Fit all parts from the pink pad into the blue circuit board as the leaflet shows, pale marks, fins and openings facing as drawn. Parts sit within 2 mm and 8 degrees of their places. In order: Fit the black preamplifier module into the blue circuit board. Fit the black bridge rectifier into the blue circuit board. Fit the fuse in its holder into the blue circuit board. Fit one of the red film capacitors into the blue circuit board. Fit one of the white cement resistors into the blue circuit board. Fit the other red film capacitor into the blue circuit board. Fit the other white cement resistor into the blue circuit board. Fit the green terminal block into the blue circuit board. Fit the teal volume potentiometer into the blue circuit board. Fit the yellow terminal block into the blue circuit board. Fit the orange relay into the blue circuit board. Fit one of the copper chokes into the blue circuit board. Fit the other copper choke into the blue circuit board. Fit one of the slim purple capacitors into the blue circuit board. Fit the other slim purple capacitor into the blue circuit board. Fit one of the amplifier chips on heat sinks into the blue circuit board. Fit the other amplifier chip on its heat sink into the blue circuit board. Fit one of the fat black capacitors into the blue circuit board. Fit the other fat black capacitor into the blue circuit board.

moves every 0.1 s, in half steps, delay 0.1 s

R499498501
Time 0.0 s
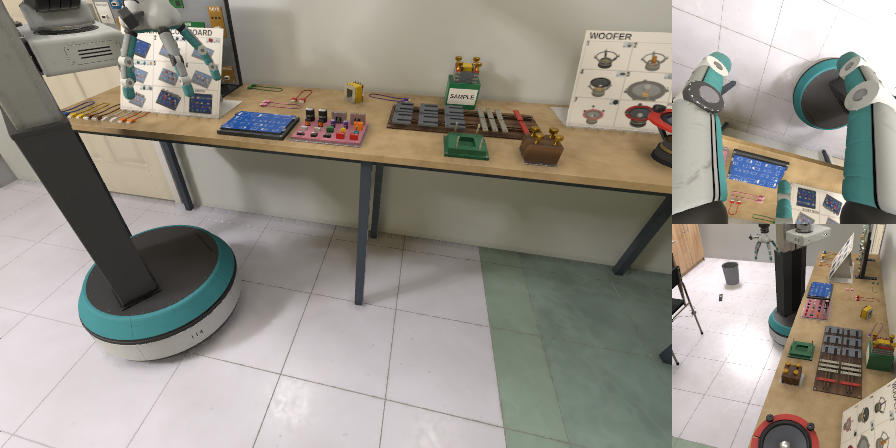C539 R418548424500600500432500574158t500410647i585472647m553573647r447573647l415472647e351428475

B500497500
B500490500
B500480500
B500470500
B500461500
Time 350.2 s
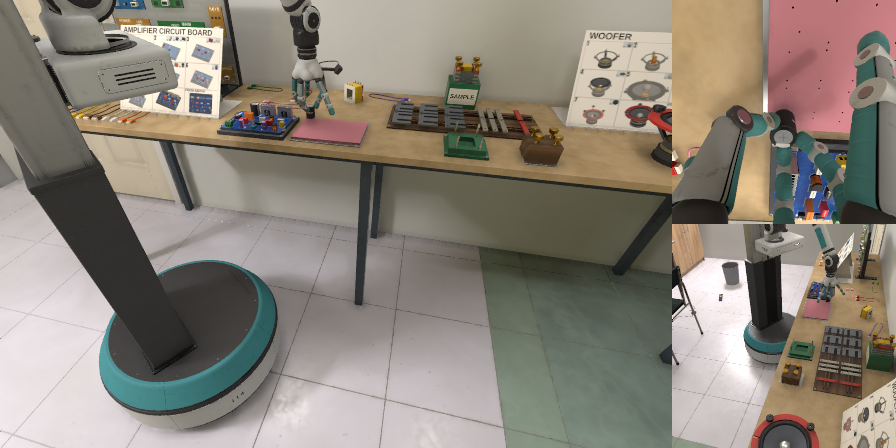C539 R479596530500600500411500454026t500479647i602467639m512516647r488517647l398467638e431456485

R499438499i501500499l501500501
R493438499i502499498l502501501
R484450499
R462470502l500500499
R435488507l502500501
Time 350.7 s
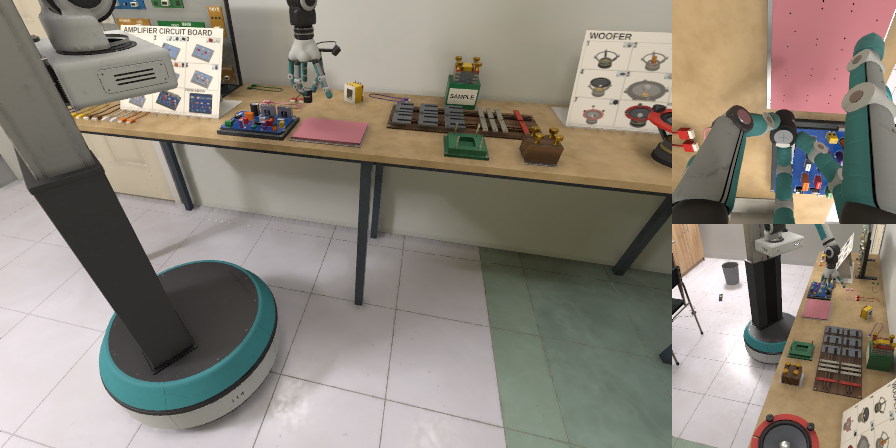C539 R475584530500600500411500455026t500479647i600467640m512516647r488517647l400468639e425447481

R407496514
R386498516
R375498519
R373498518
R375498516
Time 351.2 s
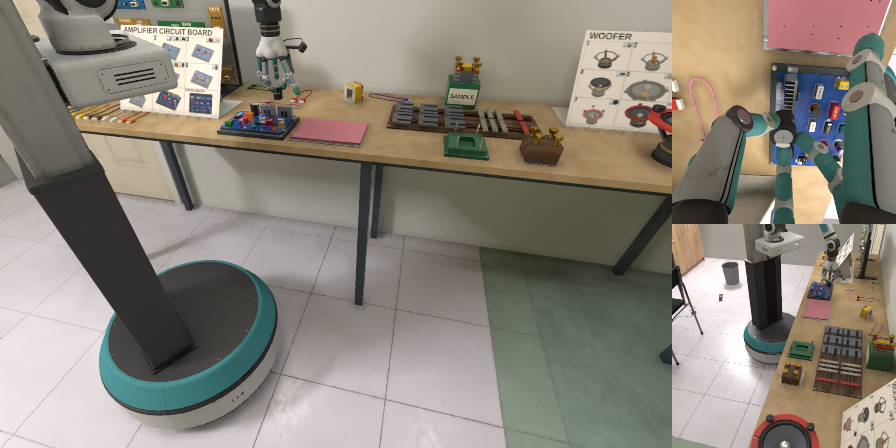C539 R441584536501600500411500455026t500479647i600467640m512516647r488517647l402468640e410441483

R380498516
R396498514
R418502511
R449512507
R473526502
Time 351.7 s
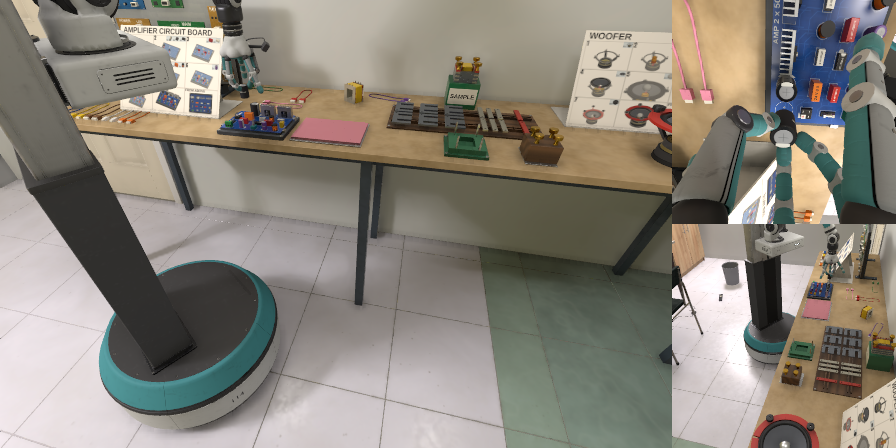C539 R419586539500600500411500454026t500479647i600467640m512516647r488517647l402468640e399438486

R490542499
R497550497
R500542497
R500524497
R500510497
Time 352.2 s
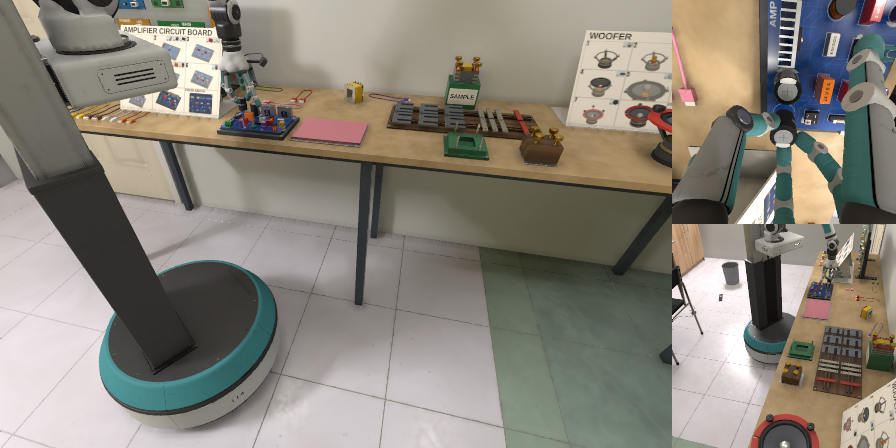C539 R419596539500600499411500455026t500479647i600467640m512516647r488517647l402468640e401444493

hold
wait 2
R500500497
R500502497
R500504497
R500506497
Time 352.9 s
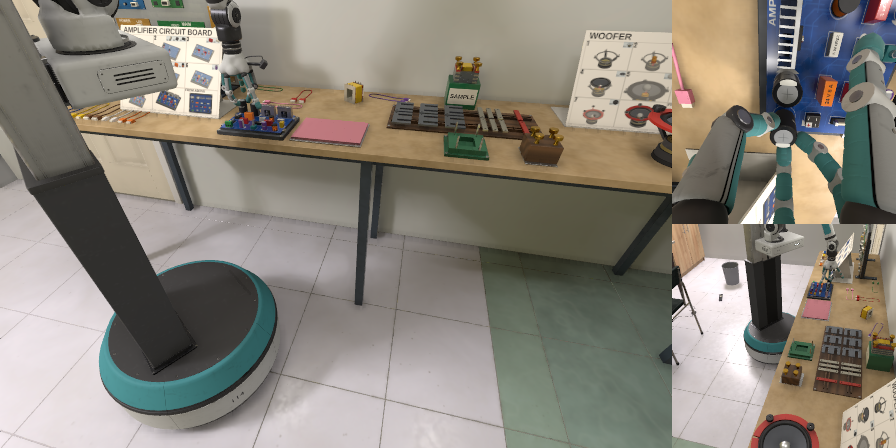C539 R419597539500600500411500454026t500479647i600467640m512516647r488517647l402468640e401445494

R500504497
R500502497
hold
hold
hold
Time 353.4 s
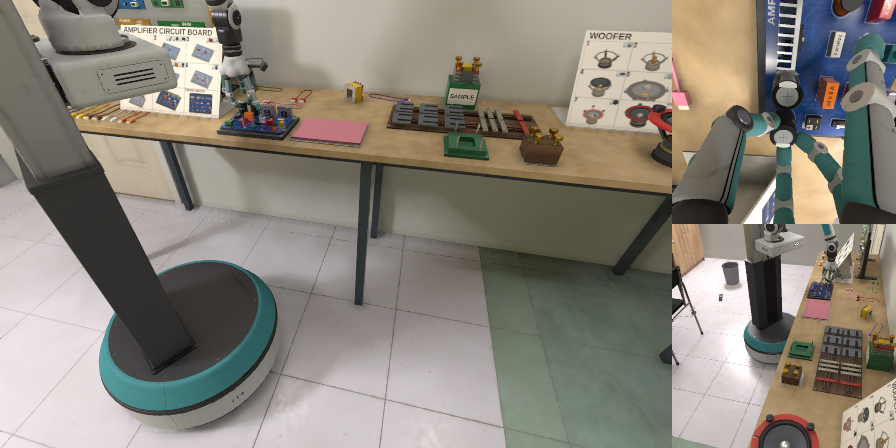C539 R419598539500600500411500454026t500479647i600467640m512516647r488517647l402468640e402446494

R500500497t500503499i502499498m499498499r501498499
R500502497t500499500i501500500m500499500r500499500
Rm500501500r500501500
Rm501501500r500501500
Rt500499500r499501500
Ri499500501m501501500r499501500
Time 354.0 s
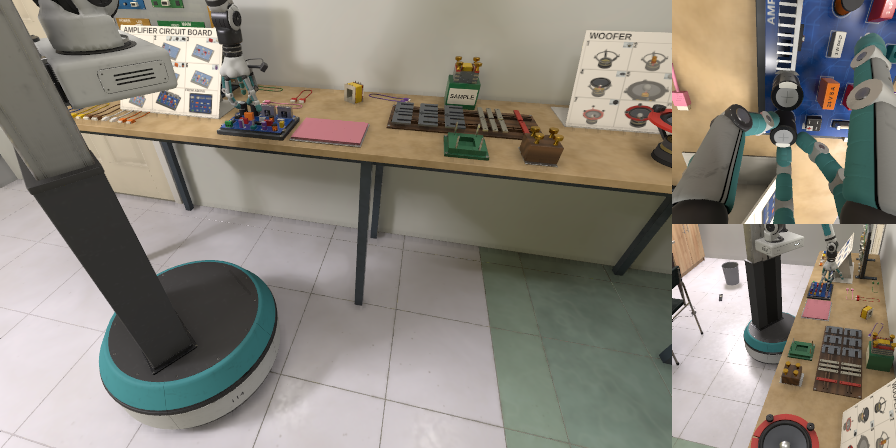C539 R419599539500600500411500454030t500477647i600467640m513518647r486519647l402468640e402446494

Rt500497500m501502500r498502500
Rt500498500i502499499m502503500l497499498
Ri508498494m501502500r499501500l492497494
Ri510497492l489497492
R500494497i508498494m500500499l489497492
R500486497i507498494r500500499l492498494
R500478497
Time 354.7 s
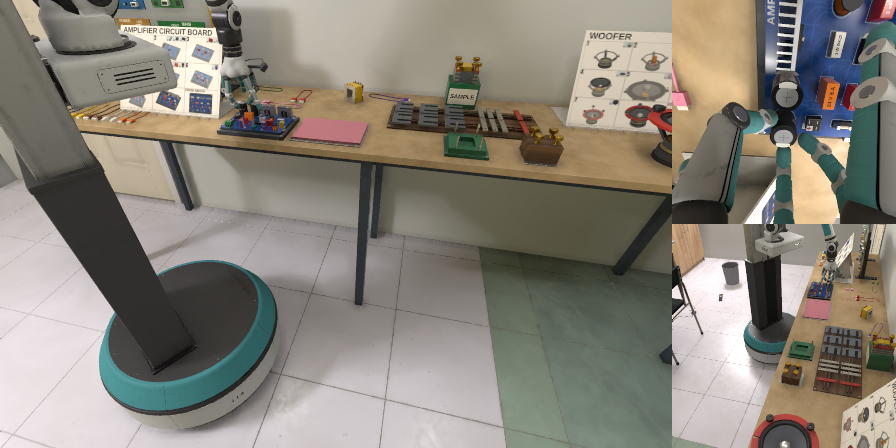C539 R419598539500600500411500454033t500475647i608465633m514520647r485520647l390464632e401445494

R500468497i504499497l498499498
R505446494i502499498
R515422487t500499499m501501500r499501500
R533406468t500495499m503504500r497504500
R551402449
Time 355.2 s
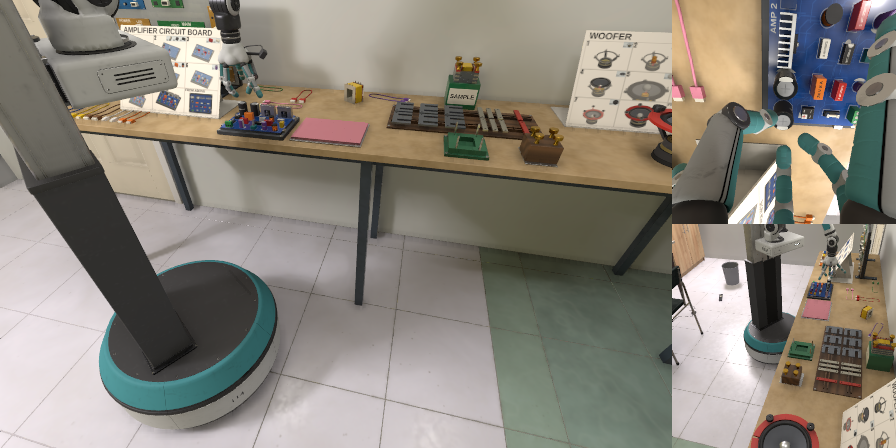C539 R421584537500600500411500454034t500475647i612464630m515520646r485520646l388463630e399436482

R566418436t500496500
R570442434
R557468449
R536486468
R515498484
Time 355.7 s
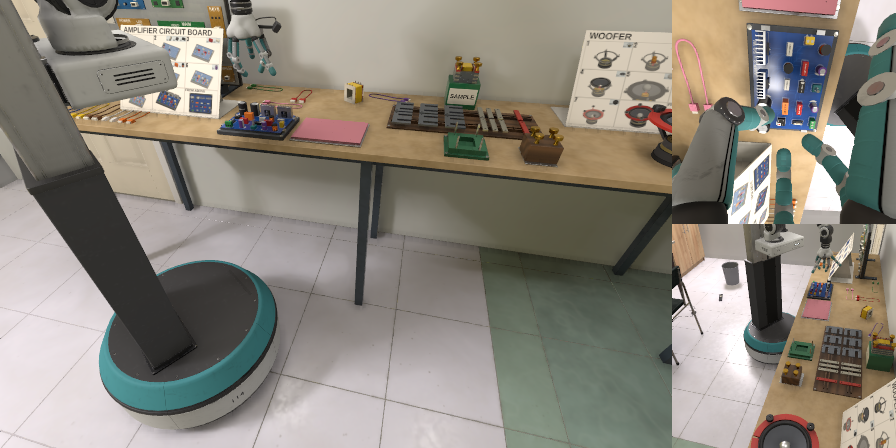C539 R437568523500600500411500455043t500470646i612463630m517524646r482524646l388463630e400429467

R504500493
hold
hold
hold
hold
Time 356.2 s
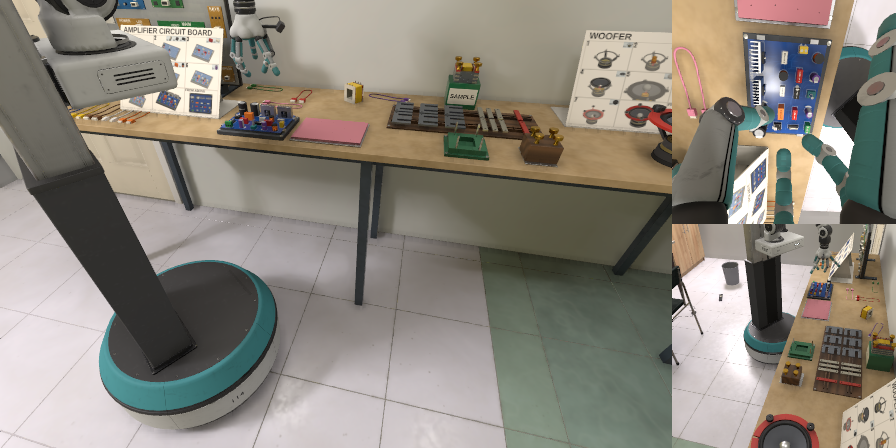C539 R438568522500600500411500454043t500470646i612463630m517524646r482524646l388463630e400429467

hold
hold
hold
hold
hold
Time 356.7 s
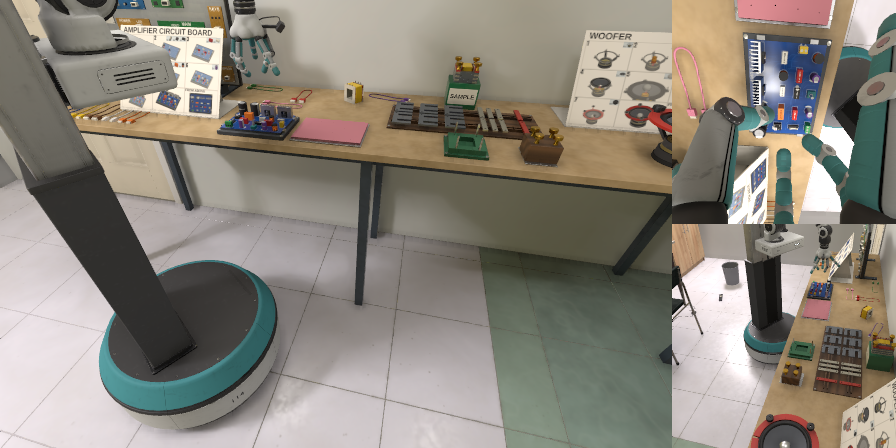C539 R438568522500600500411500454043t500470646i612463630m517524646r482524646l388463630e400429467

done
